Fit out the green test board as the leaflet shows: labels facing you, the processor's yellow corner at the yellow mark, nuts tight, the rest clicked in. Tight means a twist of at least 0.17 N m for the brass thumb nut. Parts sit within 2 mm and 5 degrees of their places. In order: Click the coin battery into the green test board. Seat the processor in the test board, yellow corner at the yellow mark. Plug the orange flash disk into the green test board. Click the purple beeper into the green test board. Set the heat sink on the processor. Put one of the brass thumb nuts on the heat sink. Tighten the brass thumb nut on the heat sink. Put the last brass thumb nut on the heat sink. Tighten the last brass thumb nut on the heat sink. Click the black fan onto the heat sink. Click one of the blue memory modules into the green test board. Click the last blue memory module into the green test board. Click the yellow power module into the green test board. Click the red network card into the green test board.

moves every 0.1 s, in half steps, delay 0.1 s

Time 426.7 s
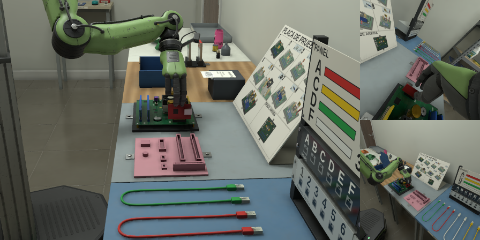C523 R499595517502600494511494401013t515533624i524560625m506561625r490541566e429550511

R500442500e502450498
R500446500e502452498
R500448500e502452500
R500452500e500454500
R500452500e500452500
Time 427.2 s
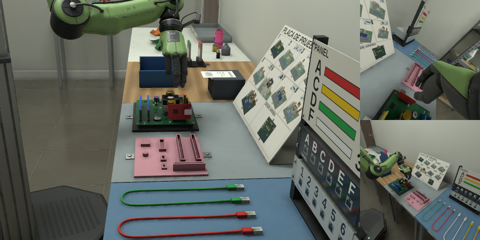C523 R499581517502600494511494401013t515533624i524560625m506561625r490541566e430537510

R498454498e500454500
R498460498e498454500
R500474498e496464501
R500490500
hold
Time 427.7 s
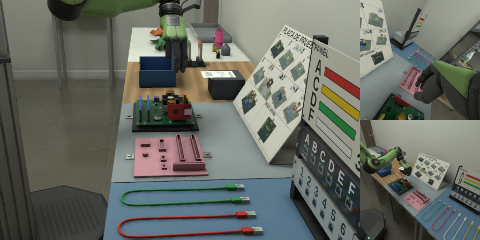C523 R499573517502600494511494401013t515533624i524560625m506561625r490541566e429527511

hold
hold
hold
hold
hold
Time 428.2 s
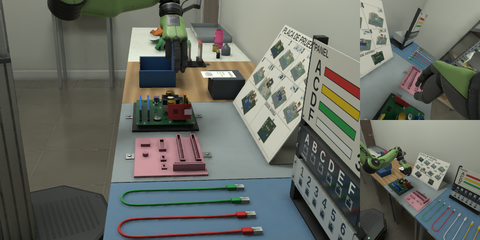C523 R499573517502600494511494401013t515533624i524560625m506561625r490541566e429528511

hold
hold
hold
hold
hold
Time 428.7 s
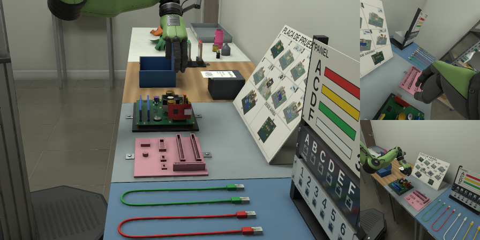C523 R499573517502600494511494401013t515533624i524560625m506561625r490541566e429528511

done
